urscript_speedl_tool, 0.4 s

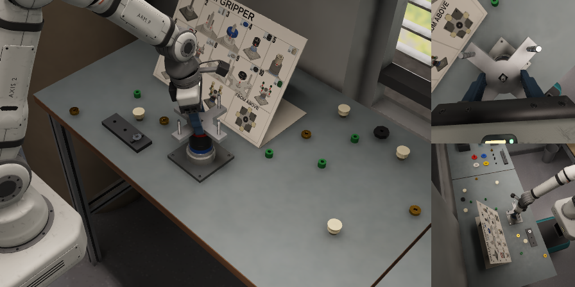R -42 936 1008, 20 98 0, -1 0 -100, 61. Base. Camera 1068, 0 71 70, 100 0 0

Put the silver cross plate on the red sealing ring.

speedl(in_tool([-0.003, 0.000, 0.012, 0.00, 0.00, 0.01]), a=5)
rq_move(145)
set_base([0.000, 0.000, 0.000])
